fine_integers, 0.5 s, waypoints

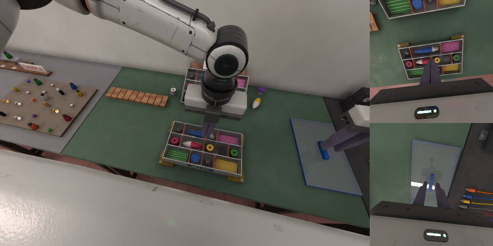R 432 -399 50, -1 0 -100, 3 -100 0, 28. L 369 0 91, 0 0 -100, 0 -100 0, 0. Base. Camera 139 15 484, 54 12 -84, 22 -98 0
43201,-39925,5016,-31404,-521,91,2807,36903,-19,9089,-31377,-31,37,43,0,0,0

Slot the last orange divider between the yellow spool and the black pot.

43202,-39920,5022,-31393,-521,85,2807,35276,-4359,7945,-31451,-36,43,0,-6,13,5
